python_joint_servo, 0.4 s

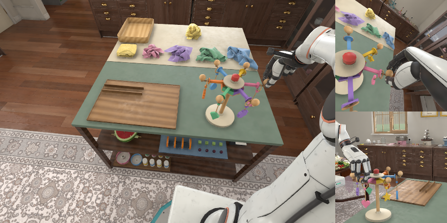R joints 16 13 99 4 38 -29, 685 -133 1075, 0 1 -100, 100 -10 0, 21, tips 22 48 176, 34 91 178, 9 89 177, -14 60 80, -31 59 73. Torso joints 523. Base. Camera 14 174 1588, 60 15 -79, 25 -97 0
arm.servo_j([0.288, 0.221, 1.735, 0.064, 0.656, -0.509])
arm.gripper.move(0.021)
arm.move_thumb(0.022, 0.048, 0.176)
arm.move_index(0.034, 0.091, 0.178)
arm.move_middle(0.009, 0.089, 0.177)
arm.move_ring(-0.014, 0.060, 0.080)
arm.move_little(-0.031, 0.059, 0.073)
torso.move(0.523)
base.move(0.000, 0.000, 0.000)

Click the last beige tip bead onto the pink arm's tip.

arm.servo_j([0.287, 0.225, 1.745, 0.073, 0.640, -0.509])
arm.gripper.move(0.006)
arm.move_thumb(0.024, 0.070, 0.168)
arm.move_index(0.032, 0.077, 0.174)
arm.move_middle(0.009, 0.077, 0.173)
arm.move_ring(-0.015, 0.062, 0.080)
arm.move_little(-0.030, 0.059, 0.072)
